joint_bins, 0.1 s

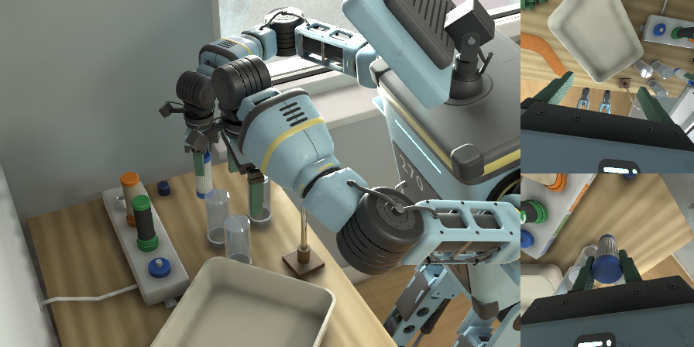R joints 98 68 -85 105 86 -88 65, 454 -391 178, 1 -1 -100, -47 -88 0, 41. L joints 124 7 -75 75 -78 110 -107, 468 -1 426, 0 0 -100, 0 -100 0, 110. Torso joints 477. Base. Camera 729 874 1201, -24 -73 -63, -95 32 -1

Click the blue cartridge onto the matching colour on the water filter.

138 122 127 125 134 121 130 71 128 128 128 128 128 128 128 255 128 128 128 128
